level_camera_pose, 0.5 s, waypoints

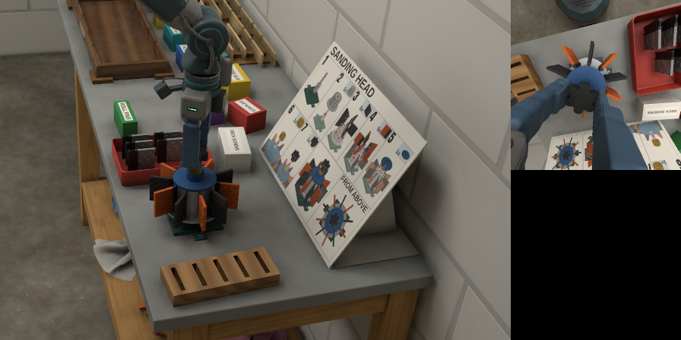R -43 845 1320, -1 100 0, 20 0 98, 41. Camera 993, 5 55 83, 100 -8 0
R489711580499600500520500598041

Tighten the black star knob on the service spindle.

R494711576500600500598500521031
